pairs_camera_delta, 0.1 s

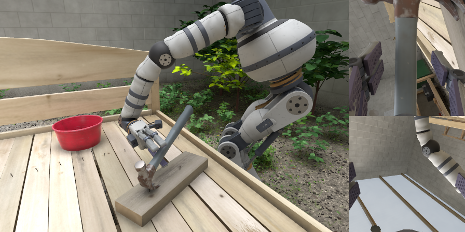R 14 -329 1169, -41 38 -83, 90 34 -28, 120. L -42 113 681, 56 41 -72, 18 79 59, 66. Camera 470, -1 -94 -33

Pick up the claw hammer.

R: position x=+0 y=+0 z=+0 | L: position x=+4 y=-6 z=+4 rotation rx=+1.8 ry=-3.1 rz=+1.3
